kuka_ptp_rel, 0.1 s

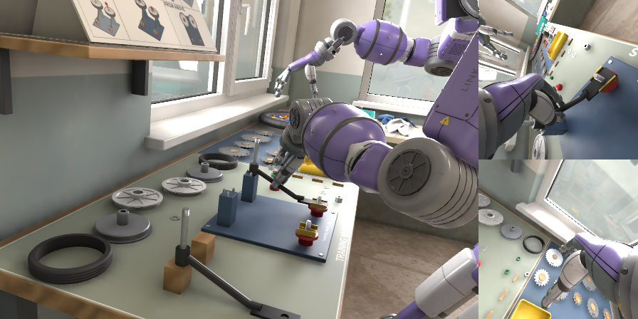R joints 9 67 14 114 58 -64 19, 439 -410 234, 0 0 -100, 100 0 0, 96, tips 15 -12 123, 21 106 124, 4 106 125, -13 107 122. L joints 35 16 -50 105 29 -56 -46, 396 -76 66, 42 -3 -91, -1 100 -4, 9, tips 14 -34 124, 24 -58 126, 6 -59 125, -10 -43 56. Torso joints 472. Base. Camera 231 756 349, 29 -92 -27, -94 -33 10

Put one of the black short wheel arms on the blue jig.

L: PTP_REL {A1 0.35, A2 0.19, A3 0.26, A4 1.40, A5 0.14, A6 -1.41, A7 0.60}
L: GRIP(12.6)
L: SET_thumb({thumb_x -0.1, thumb_y 1.2, thumb_z 0.1})
L: SET_index({index_x 0.4, index_y -1.3, index_z 0.1})
L: SET_middle({middle_x 0.0, middle_y -1.2, middle_z 0.1})
